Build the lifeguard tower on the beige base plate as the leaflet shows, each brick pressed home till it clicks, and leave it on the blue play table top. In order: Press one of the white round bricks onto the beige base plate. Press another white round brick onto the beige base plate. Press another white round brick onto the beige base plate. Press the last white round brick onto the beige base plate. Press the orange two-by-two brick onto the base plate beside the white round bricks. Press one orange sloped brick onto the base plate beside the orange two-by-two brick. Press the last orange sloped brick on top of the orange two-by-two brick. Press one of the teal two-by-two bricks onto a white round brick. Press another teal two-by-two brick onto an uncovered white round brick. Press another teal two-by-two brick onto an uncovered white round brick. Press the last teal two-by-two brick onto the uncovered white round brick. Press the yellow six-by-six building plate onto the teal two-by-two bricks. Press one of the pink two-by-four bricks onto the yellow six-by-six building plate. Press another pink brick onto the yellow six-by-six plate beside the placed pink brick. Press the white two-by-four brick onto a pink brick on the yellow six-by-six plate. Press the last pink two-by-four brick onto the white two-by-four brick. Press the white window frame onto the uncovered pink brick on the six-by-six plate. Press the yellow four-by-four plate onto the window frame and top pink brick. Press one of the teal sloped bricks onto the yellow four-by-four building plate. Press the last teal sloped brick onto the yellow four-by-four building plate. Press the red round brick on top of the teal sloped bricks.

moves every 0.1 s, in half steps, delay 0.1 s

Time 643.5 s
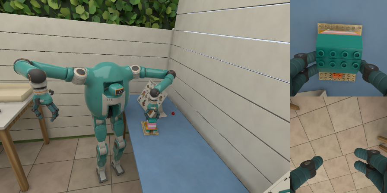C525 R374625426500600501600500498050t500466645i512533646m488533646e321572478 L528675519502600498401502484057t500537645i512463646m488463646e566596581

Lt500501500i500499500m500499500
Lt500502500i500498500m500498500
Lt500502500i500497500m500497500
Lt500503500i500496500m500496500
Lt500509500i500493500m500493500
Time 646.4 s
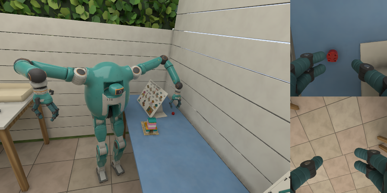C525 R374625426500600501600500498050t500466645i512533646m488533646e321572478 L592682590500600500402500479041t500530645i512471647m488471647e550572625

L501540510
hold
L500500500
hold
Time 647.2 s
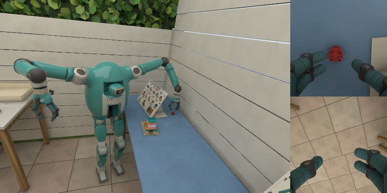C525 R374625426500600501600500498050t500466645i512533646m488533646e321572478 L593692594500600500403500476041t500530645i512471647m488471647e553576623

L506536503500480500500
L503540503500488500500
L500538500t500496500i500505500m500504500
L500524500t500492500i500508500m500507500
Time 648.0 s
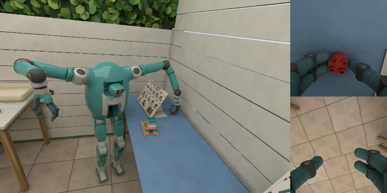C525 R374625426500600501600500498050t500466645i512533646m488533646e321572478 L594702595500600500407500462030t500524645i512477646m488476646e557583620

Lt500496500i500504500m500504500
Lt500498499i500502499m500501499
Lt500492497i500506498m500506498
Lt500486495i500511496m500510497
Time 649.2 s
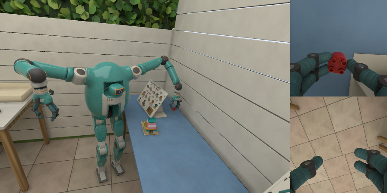C525 R374625426500600501600500498050t500466645i512533646m488533646e321572478 L588679580501600500407500463023t500520645i512481646m488480646e551573624

L444436412
L434444413501502501500
L426450413
L422454417
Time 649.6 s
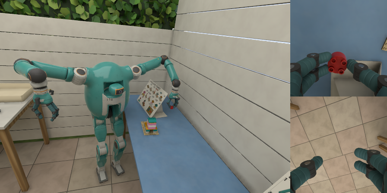C525 R374625426500600501600500498050t500466645i512533646m488533646e321572478 L576665561500600500407501464023t500520645i512481646m488480646e551572623

L419458420
L416460420499502501500
L415464418e530518441
L415470418e535520426
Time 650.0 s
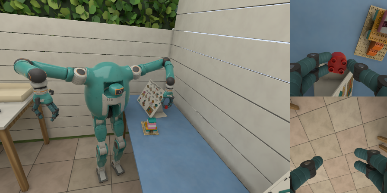C525 R374625426500600501600500498050t500466645i512533646m488533646e321572478 L558656544500600500406500465023t500520645i512481646m488480646e556576617

L406474410500502500500e537526405
L409488413e533530395
L417504418
L426526427
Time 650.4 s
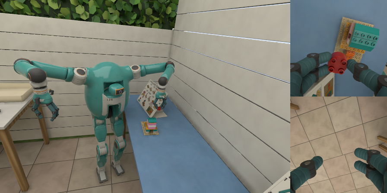C525 R374625426500600501600500498050t500466645i512533646m488533646e321572478 L539653526500600500406500465023t500520645i512481646m488480646e563581598

L441540440
L468548467
L488550490
L499534501
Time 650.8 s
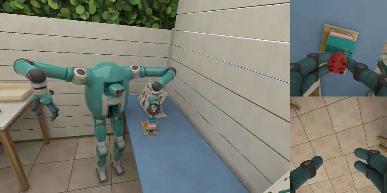C525 R374625426500600501600500498050t500466645i512533646m488533646e321572478 L529661515500600500406500465023t500520645i512481646m488480646e565589579

hold
hold
hold
L499506499499500499500t500483493i500514495m500513495
L499510499t500482493m500514495
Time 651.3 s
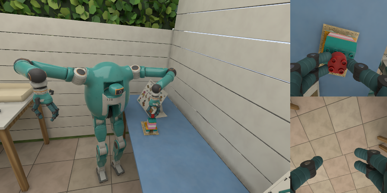C525 R374625426500600501600500498050t500466645i512533646m488533646e321572478 L529664515500600500406500465023t500520645i512481646m488480646e565591579

L499512499
L499510499i500514495
L499508499
L500508500
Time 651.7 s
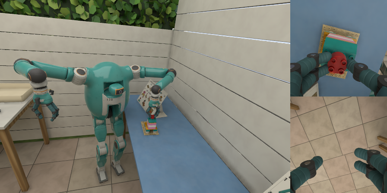C525 R374625426500600501600500498050t500466645i512533646m488533646e321572478 L529666515500600499406500465022t500520645i512481646m488480646e565592578

L499510501
L500512503
L500514503
L500518503
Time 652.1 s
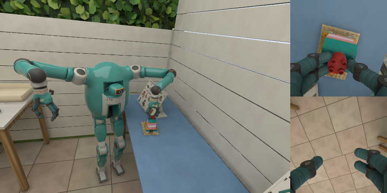C525 R374625426500600501600500498050t500466645i512533646m488533646e321572478 L529668515501600499406500465022t500520645i512481646m488480646e565593578

L500516503
hold
hold
L501506501
L500500500500500500500t500487495i500510497m500511497
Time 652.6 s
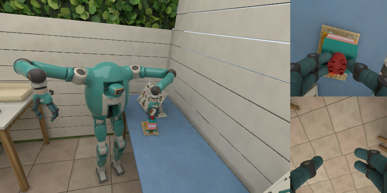C525 R374625426500600501600500498050t500466645i512533646m488533646e321572478 L529669515501600499406500465022t500520645i512481646m488480646e565594578

L500500500t500495498i500504499m500504499
Lt500501500i500499500m500499500
Lt500502500i500498500m500498500
Lt500503500i500497500m500497500
Lt500504500i500496500m500496500
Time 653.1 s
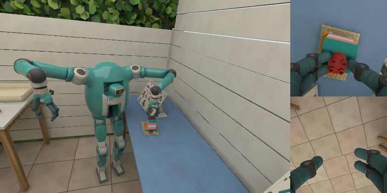C525 R374625426500600501600500498050t500466645i512533646m488533646e321572478 L529668515501600499406500465026t500522645i512479646m488478646e566594578

Lt500506500i500492500m500494500
Lt500506500i500494500
hold
hold
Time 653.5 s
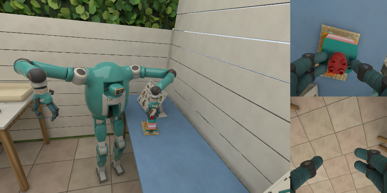C525 R374625426500600501600500498050t500466645i512533646m488533646e321572478 L529669515501600499406500465038t500528645i512473646m488472646e566594578

L500494500
L500470500
L503444500t500500501e498464507
L511422506
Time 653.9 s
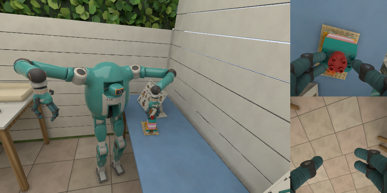C525 R374625426500600501600500498050t500466645i512533646m488533646e321572478 L529666515501600499406500465041t500530645i512472646m488471646e565592579

L522410515
L540410522
L557420531503500500500
L564426536
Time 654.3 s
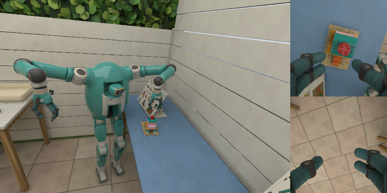C525 R374625426500600501600500498050t500466645i512533646m488533646e321572478 L533648518501600498406500465041t500530646i512472646m488471646e564582586

L563428534
L556436530501500501500
L547444527
L540454522
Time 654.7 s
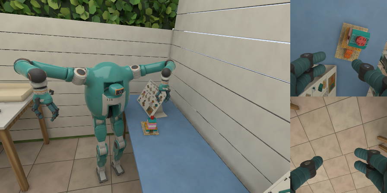C525 R374625426500600501600500498050t500466645i512533646m488533646e321572478 L546632525500600499406500465041t500530646i512472646m488471646e562576599

L532466516
L517482509
hold
L500500500
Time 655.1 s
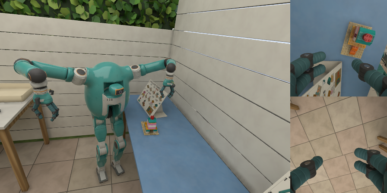C525 R374625426500600501600500498050t500466645i512533646m488533646e321572478 L553625529500600499406500465041t500530646i512472646m488471646e560574603

hold
L500500500
hold
hold
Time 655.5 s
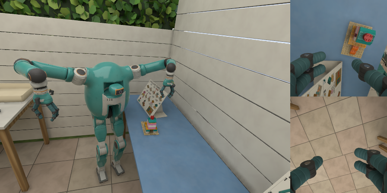C525 R374625426500600501600500498050t500466645i512533646m488533646e321572478 L553625529500600500406500465041t500530646i512472646m488471646e560574603

hold
hold
hold
hold
